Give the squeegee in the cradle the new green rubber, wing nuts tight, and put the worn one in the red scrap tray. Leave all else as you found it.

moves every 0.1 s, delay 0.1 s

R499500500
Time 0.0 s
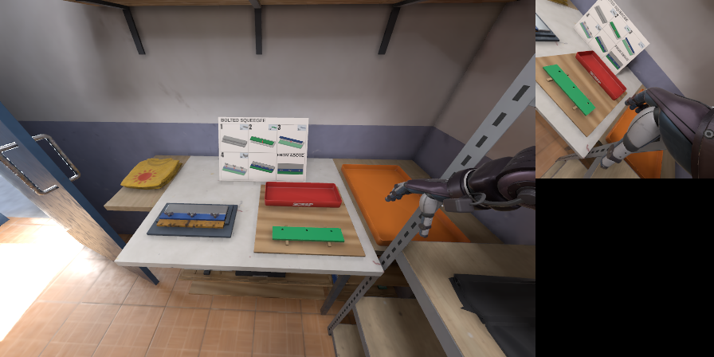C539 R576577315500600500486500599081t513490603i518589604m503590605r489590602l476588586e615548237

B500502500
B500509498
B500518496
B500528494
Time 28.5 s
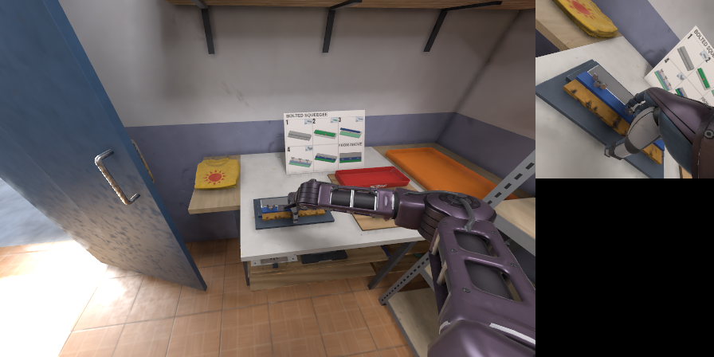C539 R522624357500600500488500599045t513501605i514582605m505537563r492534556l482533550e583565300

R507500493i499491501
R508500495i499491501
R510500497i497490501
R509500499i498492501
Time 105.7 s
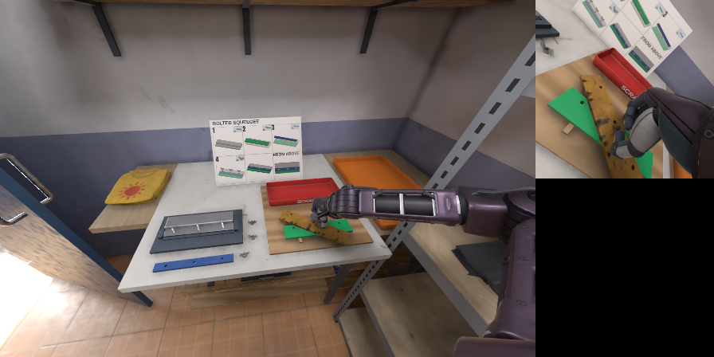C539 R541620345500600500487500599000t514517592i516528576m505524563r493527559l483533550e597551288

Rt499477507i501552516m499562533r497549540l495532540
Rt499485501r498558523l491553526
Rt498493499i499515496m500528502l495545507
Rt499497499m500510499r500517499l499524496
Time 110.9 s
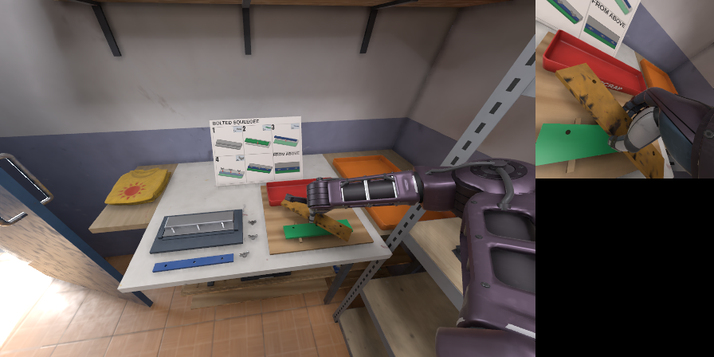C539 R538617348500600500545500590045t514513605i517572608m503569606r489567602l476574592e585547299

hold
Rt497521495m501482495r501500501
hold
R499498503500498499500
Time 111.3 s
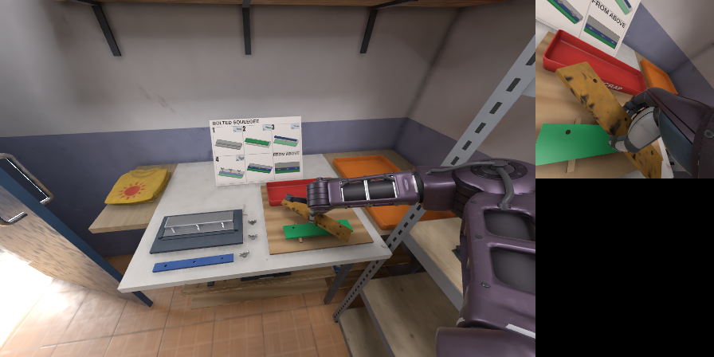C539 R538617348500600500544500590045t513513604i517572608m503569606r490567602l476574592e585546299

R498497514500492498500
R498496526500486497500
R497498537500482497500
R497499543501482497500e488499508
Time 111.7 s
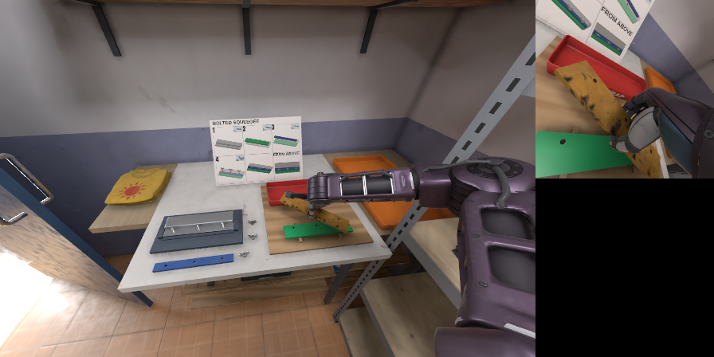C539 R538616355503600499533500594045t512513604i517572608m503569606r490567602l476574592e584546300

R497500545501482497500
R497500545501482496500
R496502546501482496500
R496503545501482497500
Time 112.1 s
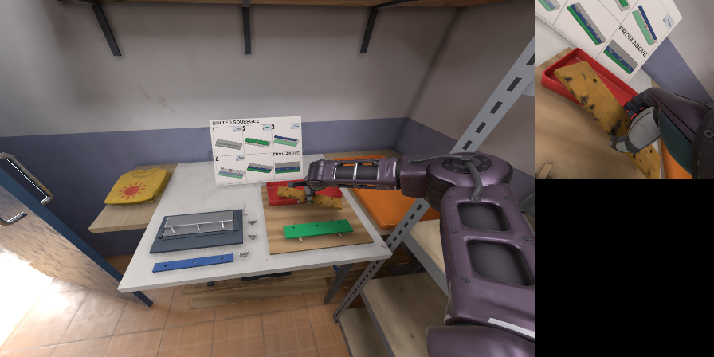C539 R537617372507600500509499600045t512513604i517572608m503569606r490567602l476574592e578547303

R497504545500482497500
R497505542500482497500
R497506534501482497500
R498510522502485497500
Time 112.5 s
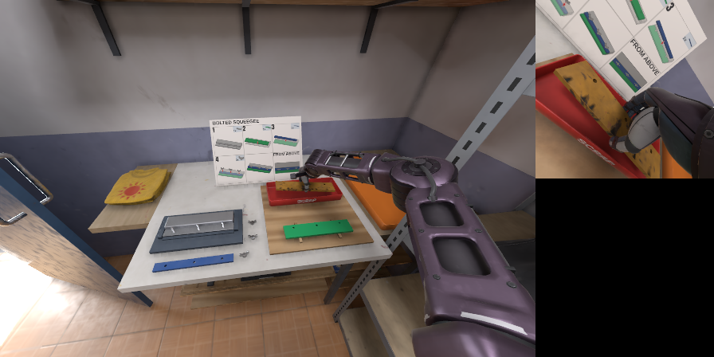C539 R537619389511599501485500599045t512513604i517572608m503569606r490567602l476574592e568552309

R500518509502491498500e488516505
R500525502t500521496r499499499
R499524499
R498520499
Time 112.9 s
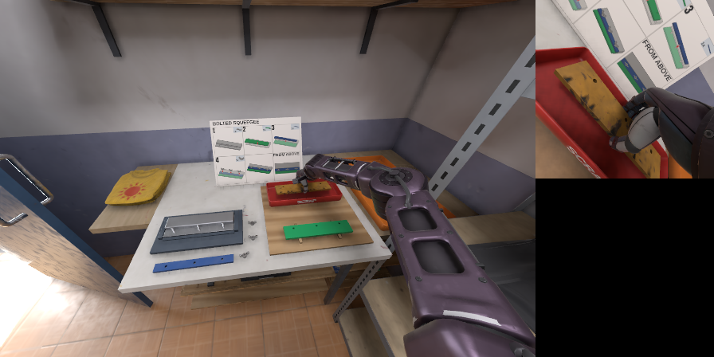C539 R537628394513599504474499597045t512513604i517572608m503569606r489567602l476574592e562559311

R499512499
R500508499
hold
hold
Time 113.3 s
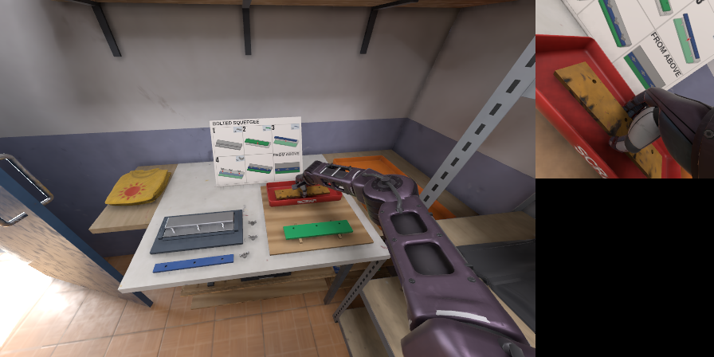C539 R537633394513599504474499597045t512513605i517572608m503569606r489567602l476574592e560564311

hold
Rt500513498i500499500m501489498
Rt500502500i500499500m500498500
Rt500498500i500502500m500502500r500502500l500502499
Rt500496500i500504500m500504500r500504500l500504499
Rt500492499i500507499m500508499r500510500l500505498
Rt500490500i500510498l500503499
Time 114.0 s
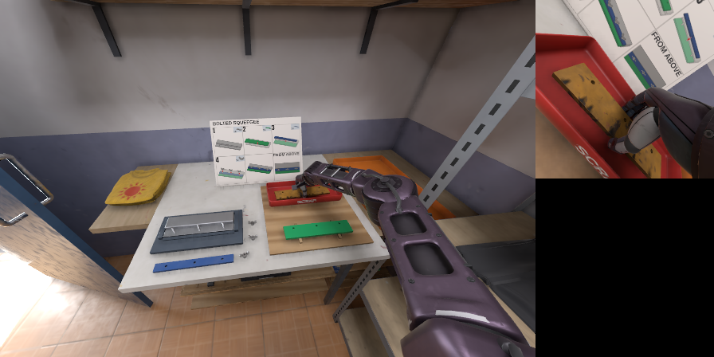C539 R537633394513599505474499597052t513509605i517575608m503572607r489569602l477575592e560564311

Rt500493500m500504499l500502499
Rt500497500i500503499m500500499
R499497499i500497500
R499491499t500501500i500494500r501500501
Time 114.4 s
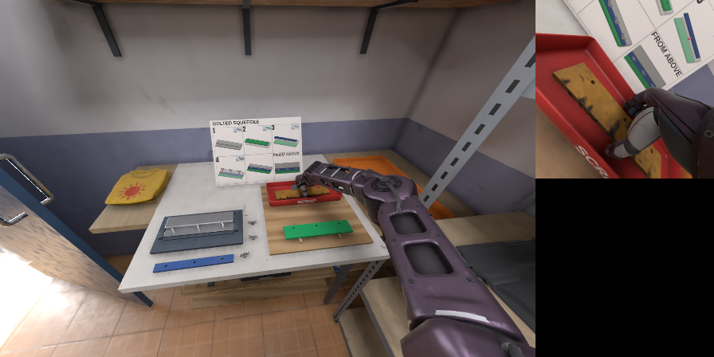C539 R537633394513599504474499597066t513501604i517583606m503577605r489576602l477575592e560564311

R499480499i500495499
R499467498
R500463493500501501500
R502472480499502502500e523473491
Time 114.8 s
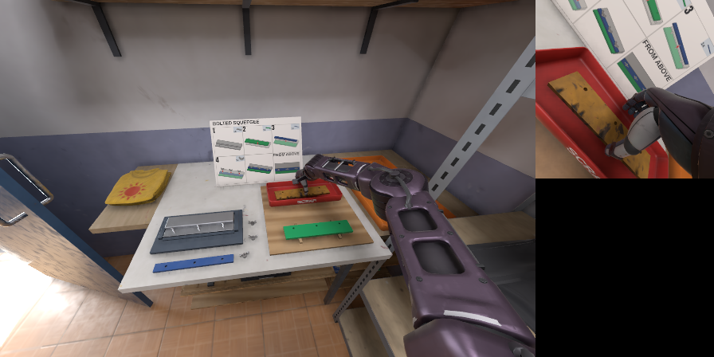C539 R537624394513599505474499597062t513502604i517576605m503577605r490577602l477575592e562560311

R504485465499503503500e533473485
R507493450498504503500
R507496442498504504500
R508498437498504504500
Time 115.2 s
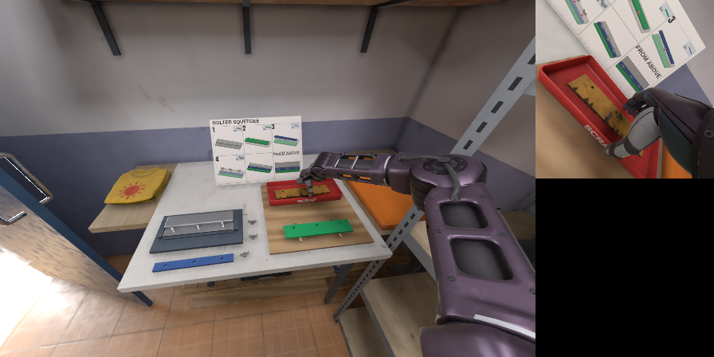C539 R538617380509600503479499598062t513502604i517577605m503577605r490576602l477575592e574549306

R507500437498504504500
R507501437498504504500e537501469
R507502443498504504500e531503471
R505504454498504504500
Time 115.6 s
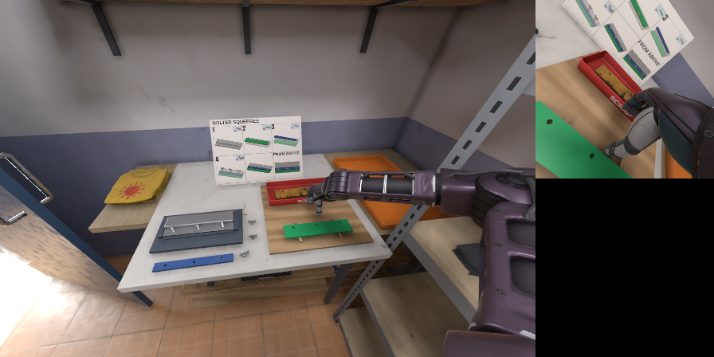C539 R541617356504600502484499599062t513502604i517577605m503577605r490576602l477575592e590547294

R504505468498504503500
R501504483
hold
hold
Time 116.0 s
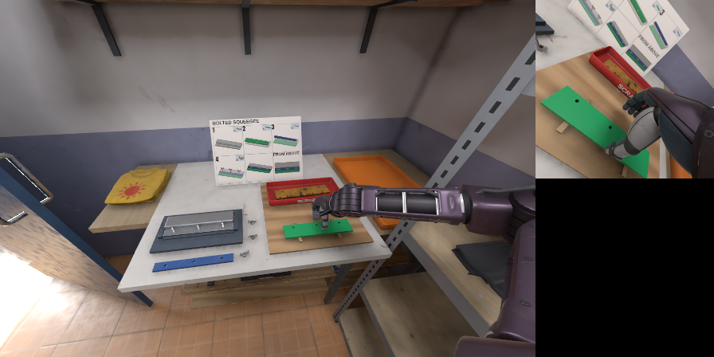C539 R542619346501600500488500599062t513502604i517577605m503577605r490576602l477575592e597550287

R499500499500500500500
hold
hold
hold
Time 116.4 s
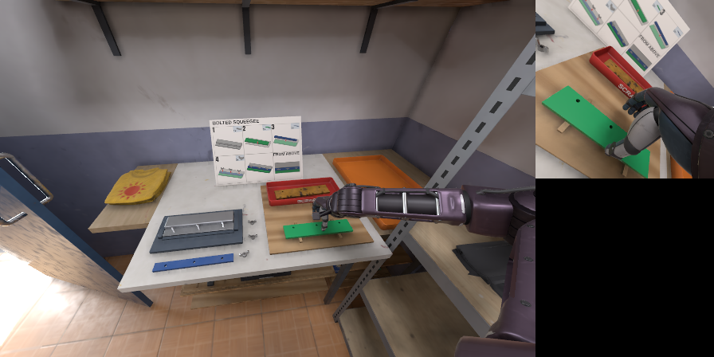C539 R543619345500600500488500599062t513502604i517577605m503577605r490576602l477575592e598550287

hold
R500500500
hold
R500501500
R499500500
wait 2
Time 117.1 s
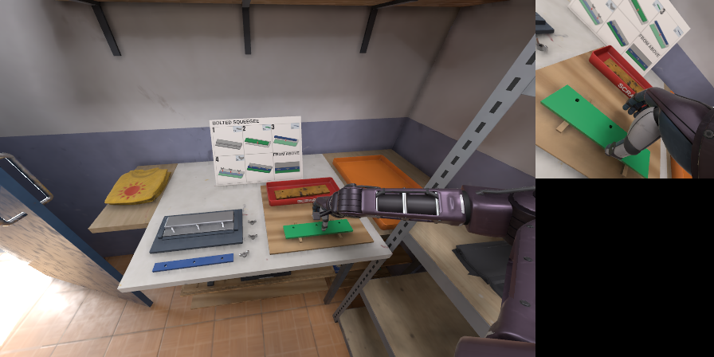C539 R543619346500600500488500599062t513502604i517577605m503577605r490576602l477575592e598550287

R499518499t500498500i500502500m500501500r500502500l499505498
R499534498e498522505
R499536498
R499522499m500501500
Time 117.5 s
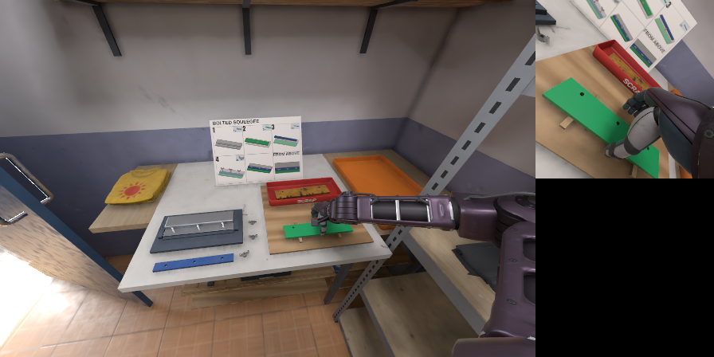C539 R543628345501600500488500599064t513501604i517578605m503577605r490578603l477576591e597554288

R499510499
R499505499
hold
hold
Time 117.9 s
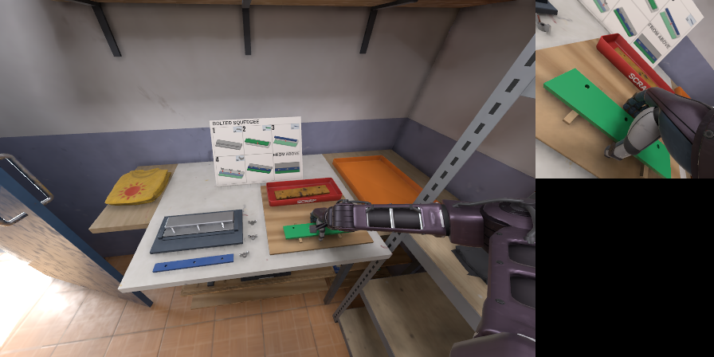C539 R543632345500600500488500599065t513500604i517578605m503578605r490578602l477577591e596558289

hold
Rt500505500i500493500m500495500r500496500l500495501
Rl500495501
Rt500505500i500494500m500495500r500496500l500496500
Rt500505500i500494500m500495500r500496500l499500499
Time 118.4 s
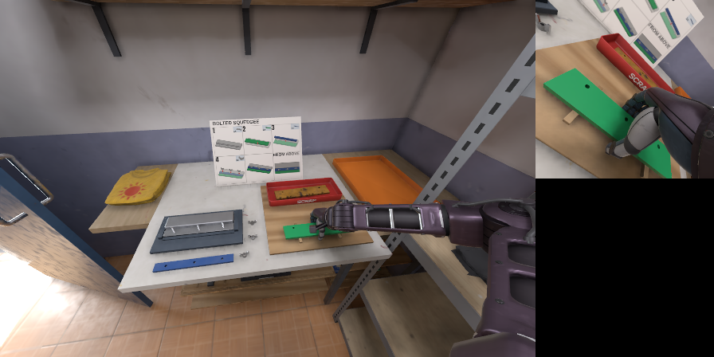C539 R543632345500600500488500599056t513504604i517572605m503574605r490575602l478570593e596558289

Rt500505500i500494500m500495500r500496500l499502499
Rt500505500i500494500m500495500r500496500l499502498
Rt500505500i500501500m500495500r500496500
Rt500499500m500495500r500495500
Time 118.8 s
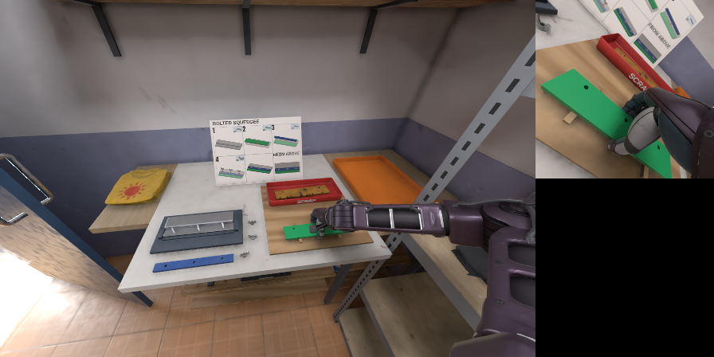C539 R543632345500600500488500599048t513508605i517568605m503569605r490570602l477569593e596558289

Rt500505500i500497500m500499500r500493500l500495499
Rt501515499i500491500m500497500
Rt501525496i500487499m500496499r500498499
Rt501527495i500488498m500495498r500497499
